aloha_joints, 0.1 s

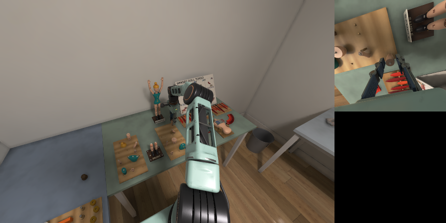R joints 35 70 28 57 -32 59 -96, 639 -243 60, 0 -2 -100, 100 0 0, 39. Torso joints 361. Base. Camera -3 100 767, 70 -32 -64, -41 -91 0
[0.602, 1.216, 0.497, 1.003, -0.563, 1.033, -1.682, 0.28, 0.361, 0.000, 0.000, 0.000]

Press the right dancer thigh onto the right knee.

[0.602, 1.218, 0.495, 1.005, -0.564, 1.027, -1.681, 0.28, 0.361, 0.000, 0.000, 0.000]
